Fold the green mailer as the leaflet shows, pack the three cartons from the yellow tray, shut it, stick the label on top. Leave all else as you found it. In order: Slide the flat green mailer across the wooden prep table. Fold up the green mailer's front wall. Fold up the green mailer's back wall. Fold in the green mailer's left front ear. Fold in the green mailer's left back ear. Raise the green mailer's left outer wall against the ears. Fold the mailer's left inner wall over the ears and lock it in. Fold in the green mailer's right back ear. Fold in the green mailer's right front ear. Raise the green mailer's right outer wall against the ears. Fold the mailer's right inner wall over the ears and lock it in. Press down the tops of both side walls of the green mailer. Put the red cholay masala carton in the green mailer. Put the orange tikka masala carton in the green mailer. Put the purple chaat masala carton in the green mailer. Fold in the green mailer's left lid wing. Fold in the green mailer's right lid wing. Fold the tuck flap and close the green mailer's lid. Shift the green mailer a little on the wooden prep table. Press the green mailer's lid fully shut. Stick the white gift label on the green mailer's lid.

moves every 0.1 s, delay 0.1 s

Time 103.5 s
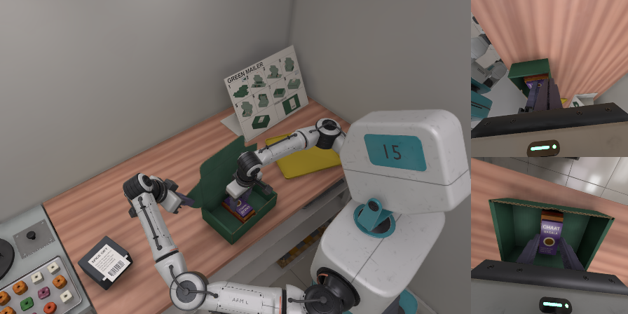C548 R501765435488599512429500430051e574702464 L460741421541582539430502571002e471710335

hold
hold
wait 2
R500492500
R500483500
R502473501500499501500e502483500
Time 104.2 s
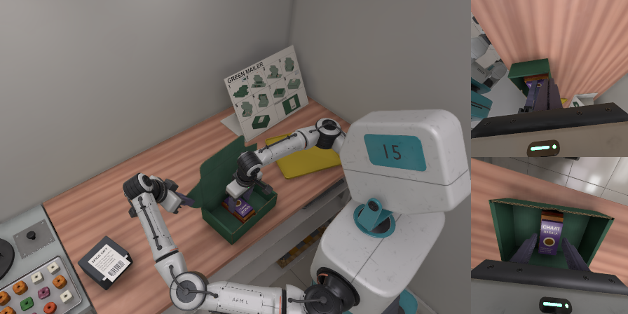C548 R501764435488599512429500429066e574702464 L460741421541582539430502571002e471710335

R505468504500496501470
R513473512500489503500
R521482520500481506500
R527488525500476507500
R530492527499474508500
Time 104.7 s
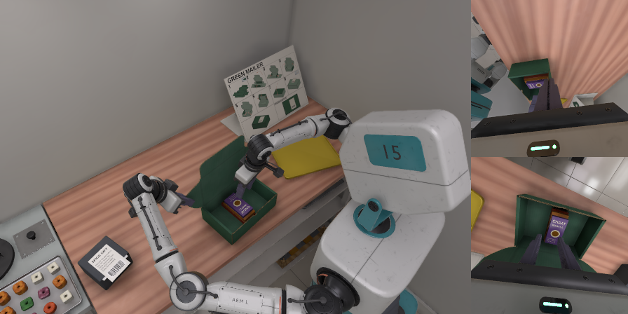C548 R506750440481598510442497418036e584696471 L460741421541582539430502571002e471710335

R531494527499474508500
R531493527500474507500e558510523
R531493527500474507500e558510517
R530493527500473508500
R522494528500473508500
